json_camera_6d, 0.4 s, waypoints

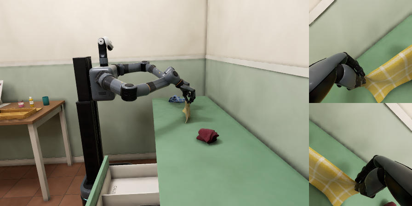R 252 -13 1451, 14 96 25, 99 -14 -5, 0, tips 16 32 123, 24 47 124, 6 46 124, -14 43 56. L 256 -77 1688, 14 96 26, -99 13 4, 0, tips 18 -41 124, 24 -56 123, 6 -48 125, -14 -43 56. Base. Camera 1338, -4 -96 -26
{"right": {"position": [0.252, -0.013, 1.451], "rotation": [0.013, -0.258, 0.966, 0.989, -0.137, -0.050], "gripper": 0.000, "thumb": [0.016, 0.032, 0.123], "index": [0.024, 0.047, 0.124], "middle": [0.006, 0.046, 0.124], "ring": [-0.014, 0.043, 0.056]}, "left": {"position": [0.256, -0.077, 1.688], "rotation": [-0.007, 0.262, -0.965, -0.990, 0.131, 0.043], "gripper": 0.000, "thumb": [0.018, -0.041, 0.124], "index": [0.024, -0.056, 0.123], "middle": [0.006, -0.048, 0.125], "ring": [-0.014, -0.043, 0.056]}, "base": [0.000, 0.000, 0.000]}

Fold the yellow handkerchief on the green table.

{"right": {"position": [0.283, 0.008, 1.366], "rotation": [0.078, -0.263, 0.961, 0.962, -0.233, -0.142], "gripper": 0.000, "thumb": [0.019, 0.054, 0.116], "index": [0.023, 0.037, 0.119], "middle": [0.006, 0.037, 0.119], "ring": [-0.013, 0.043, 0.056]}, "left": {"position": [0.300, -0.056, 1.601], "rotation": [-0.071, 0.258, -0.964, -0.965, 0.227, 0.132], "gripper": 0.000, "thumb": [0.019, -0.061, 0.115], "index": [0.024, -0.052, 0.121], "middle": [0.006, -0.037, 0.119], "ring": [-0.013, -0.042, 0.057]}, "base": [0.000, 0.000, 0.000]}
